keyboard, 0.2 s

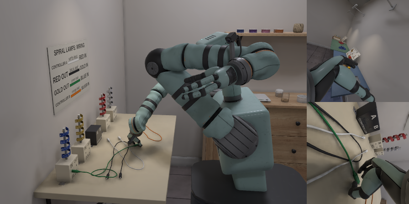R -88 657 1415, 35 89 28, -64 0 77, 15, tips 14 20 90, 14 59 92, 5 36 62. L 76 150 638, -94 30 16, 15 -4 99, 81, tips 13 10 103, 18 -89 104, 3 -89 105. Base. Camera 659, 0 28 96, 100 0 0

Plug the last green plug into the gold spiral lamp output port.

R> f5
